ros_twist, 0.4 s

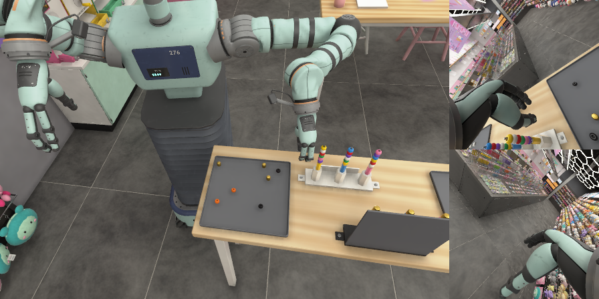R 527 -84 1251, 0 0 -100, 100 0 0, 81, tips 13 -10 103, 18 89 104, 3 90 105. L 396 390 973, 0 1 -100, -99 -16 0, 18, tips 12 -24 105, 20 -54 105, 6 -55 105. Base. Camera 866 248 1592, -62 -9 -78, -3 100 -9

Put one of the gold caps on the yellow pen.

right_twist: {linear: {x: 0.000, y: 0.000, z: 0.000}, angular: {x: 0.00, y: 0.00, z: 0.00}}
right_gripper: {position: 0.081}
right_thumb: {thumb_x: 0.000, thumb_y: 0.000, thumb_z: 0.000}
right_index: {index_x: 0.000, index_y: 0.000, index_z: 0.000}
right_middle: {middle_x: 0.000, middle_y: 0.000, middle_z: 0.000}
left_twist: {linear: {x: -0.041, y: -0.146, z: -0.174}, angular: {x: 0.01, y: 0.00, z: -0.27}}
left_gripper: {position: 0.018}
left_thumb: {thumb_x: 0.000, thumb_y: 0.000, thumb_z: 0.000}
left_index: {index_x: 0.000, index_y: 0.000, index_z: 0.000}
left_middle: {middle_x: 0.000, middle_y: 0.000, middle_z: 0.000}
cmd_vel: {linear: {x: 0.000, y: 0.000}, angular: {z: 0.000}}
